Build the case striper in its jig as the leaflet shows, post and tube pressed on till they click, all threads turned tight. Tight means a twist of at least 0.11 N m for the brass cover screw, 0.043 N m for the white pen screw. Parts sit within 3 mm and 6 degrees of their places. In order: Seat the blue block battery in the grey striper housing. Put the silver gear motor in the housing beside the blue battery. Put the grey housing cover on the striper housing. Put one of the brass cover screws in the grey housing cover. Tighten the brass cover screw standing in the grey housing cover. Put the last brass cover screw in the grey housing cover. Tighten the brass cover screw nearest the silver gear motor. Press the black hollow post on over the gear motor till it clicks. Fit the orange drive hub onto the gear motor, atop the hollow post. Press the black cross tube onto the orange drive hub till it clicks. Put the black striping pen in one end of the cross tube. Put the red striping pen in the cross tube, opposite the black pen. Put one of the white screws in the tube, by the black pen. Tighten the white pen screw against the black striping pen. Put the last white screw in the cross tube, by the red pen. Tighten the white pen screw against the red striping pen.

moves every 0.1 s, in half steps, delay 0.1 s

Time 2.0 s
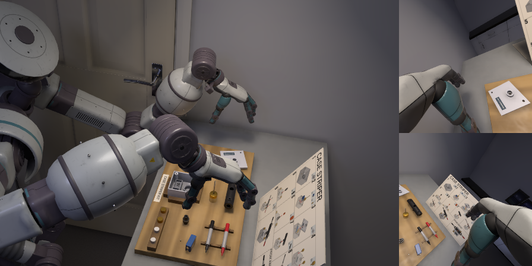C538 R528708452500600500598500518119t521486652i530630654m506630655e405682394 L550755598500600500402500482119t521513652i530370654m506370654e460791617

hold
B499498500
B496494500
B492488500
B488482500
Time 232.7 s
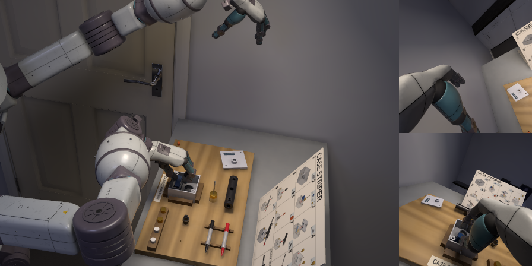C538 R506767530524596513595479477017t521539653i534577655m509577654e468700417 L545668590479593530403485479119t521514652i530370654m506370654e440674591

R508510499503496519500
R510510500504496523500t501504500
R508512499504496523500t501503500
R510512500504496525500t501502500
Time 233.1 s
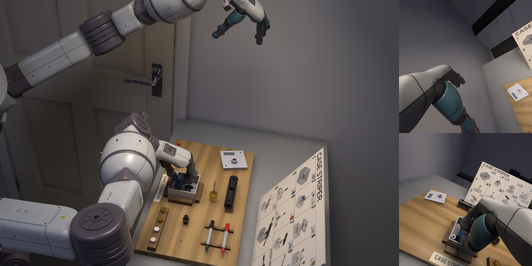C538 R505767530509598516598494480015t521542653i534577655m509577654e467701414 L545668590479593530403485479119t521514652i530370654m506370654e440674591

R510514500504496525500
R510514500506496525500t501500500e498510489
R508514499506496523500t501499500
R508516499504496523500
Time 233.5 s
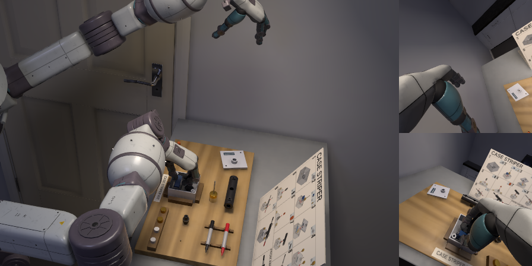C538 R506768531492598519598511483015t522541653i534577655m509577654e466703411 L545668590479593530403485479119t521514652i530370654m506370654e440675591

R508514499504496525500t501499500
R508516501506496525500
R506516501506496523500
R504514501503498515500t500499501
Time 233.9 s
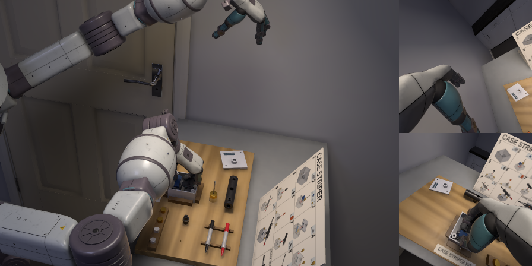C538 R506769531475594522595528486017t522540653i534577655m509577654e467706410 L545668590479593530403485479119t521514652i530370654m506370654e440675591

hold
R500510502
hold
Rt499499500i500498500m500498500
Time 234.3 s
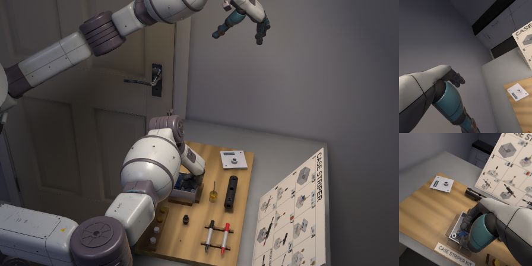C538 R507769531471593523594533487017t522540653i534577655m509577654e467707410 L545668590479593530403485479119t521514652i530370654m506370654e440675591

R498510502i500495500m500495500
R496510501m500495500
Rt499498501i500495500m500495500
Ri500495500m500495500
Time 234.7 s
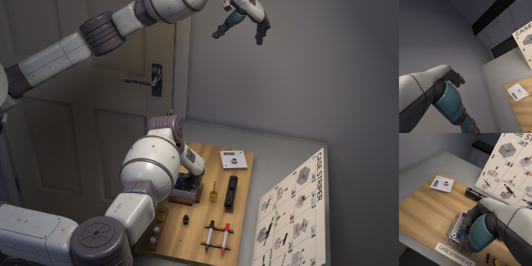C538 R506769531471593523594533487012t522541652i534573655m509573655e467707410 L545668590479593530403485479119t521514652i530370654m506370654e440675591

Rt499500500i499499499m500499499
Rt500504499i499498499m500498498
Ri499499499
hold
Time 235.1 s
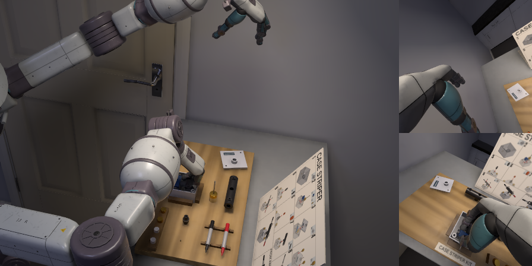C538 R506769531471593523594533487011t522541652i534572655m509572654e467707410 L545668590479593530403485479119t521514652i530370654m506370654e440675591

hold
R500508502
R500506502
R498502502
R498500500
R500500500
R500498500
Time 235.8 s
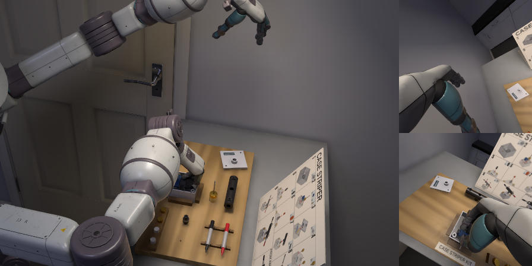C538 R506769531471593522594533487010t522541652i533573655m509572654e467707410 L545668590479593530403485479119t521514652i530370654m506370654e440675591

R500496500
R500494500
R500492500t500503499i500497499
R500492500m500498500e498490500
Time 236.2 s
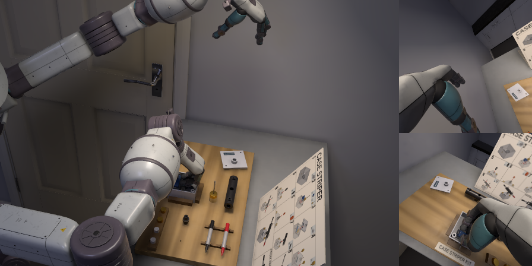C538 R506768531471593522594533487007t522543652i533571654m509570654e467707410 L545668590479593530403485479119t521514652i530370654m506370654e440675591

R500490498
R500490498t500501500m500498500
Rt500502500i500498500
R500498500t499496502i500502501m500500501
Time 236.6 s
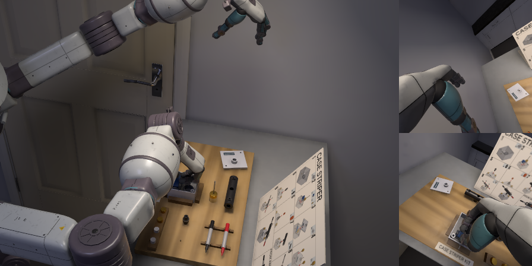C538 R506766530471593522594533487003t522545652i533569653m509568654e466705410 L545668590479593530403485479119t521514652i530370654m506370654e440674591

Rt499499502i500499501m500497501
Rt499502501i500497501m500496501
Rt500505500
Rt500501500i500503500m500505500
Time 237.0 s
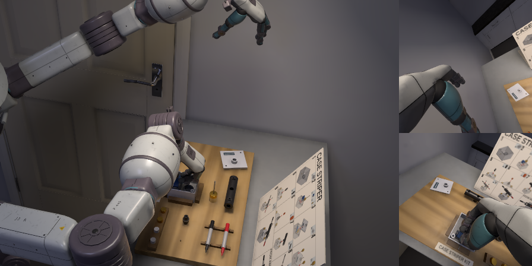C538 R506766530471593522594533487001t521545653i533568655m509566655e466705410 L545668590479593530403485479119t521514652i530370654m506370654e440674591

Rt500495500i500508500m500511499
Rt500491500i500511500m500516499
Rt500492500i500509500m500509500
Ri500505500m500503500
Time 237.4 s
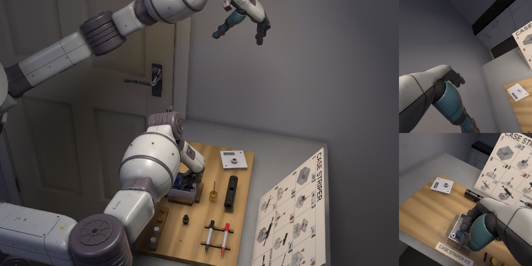C538 R506766530471593522594533487017t521540653i533576655m509579654e466705410 L545668590479593530403485479119t521514652i530370654m506370654e440674591

hold
hold
R500492500498500498500
R498484500495500493500
R498482502490500488500
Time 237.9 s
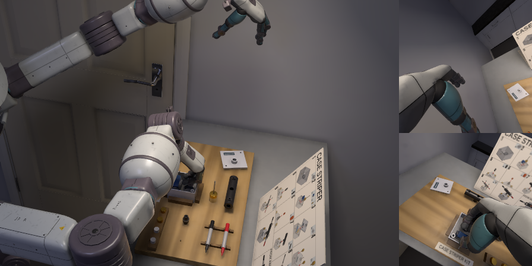C538 R506766530471593522594532487022t521537653i533579655m509580654e466705410 L545668590479593530403485479119t521514652i530370654m506370654e440674591

R495486503487500483500
R495492505482500478500
R495496505480500474500
R495496505479498472500e503460541
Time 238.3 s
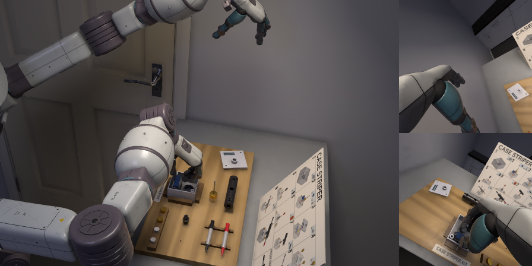C538 R506763530482597514597520485022t521537653i533579655m509580654e467700414 L545668590479593530403485479119t521514652i530370654m506370654e440674591

R495498503480498474500
R498496502487500483500
hold
hold
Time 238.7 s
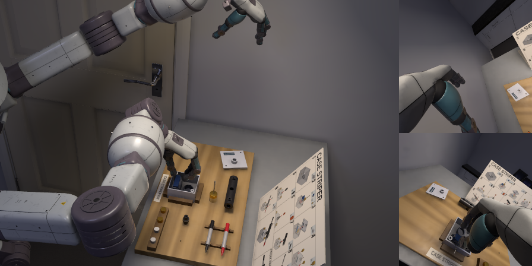C538 R506762531498600501599502484022t521537653i533579655m509580654e467694420 L545668590479593530403485479119t521514652i530370654m506370654e440674591

hold
Rt500498500i500503500m500499500
Rt500488502i499515503m499492495
Rt500470503i495532503m498478472
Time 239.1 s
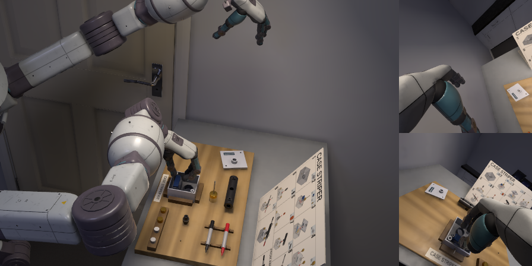C538 R506762530498600501599502484022t521537653i533580655m509579654e467694420 L545668590479593530403485479119t521514652i530370654m506370654e440674591

Rt500461500i491540499m498476453
Rt500463496i492533495m501487451
Ri493517495m501496473
Rm501499490
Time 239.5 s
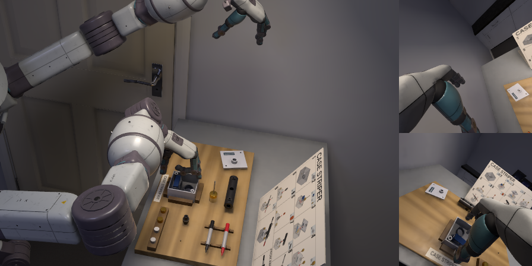C538 R506762530498600501599502484071t521497654i525623655m508554606e467694420 L545668590479593530403485479119t521514652i530370654m506370654e440674591

Rm501501495
Rm500501496
Ri500503499
hold
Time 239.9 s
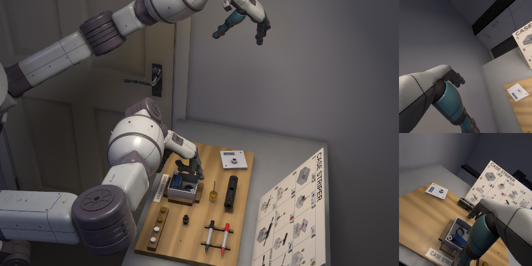C538 R506762530498600501599502484083t521487652i522627654m509554594e467694420 L545668590479593530403485479119t521514652i530370654m506370654e440674591

Rt501503501i500499500
R500502500500488500500t501509501i500495501
R498502498500470498500t500512501i499492501
R499502496502454498500t500512501i500494500
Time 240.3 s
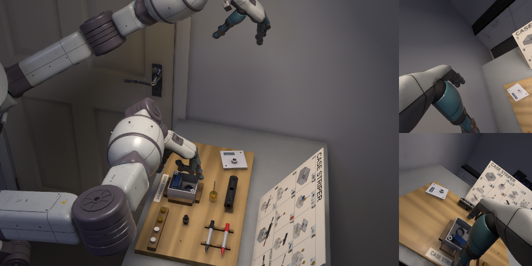C538 R506762530498600500599502486077t522490653i522622655m508554593e467694420 L545668590479593530403485479119t521514652i530370654m506370654e440674591

R497502493504446499500t500510500i500494499e482516434
R499502492504440499500t500510500
R499502494504434499500t500511500
R499504494504432499500t500505500i500497499
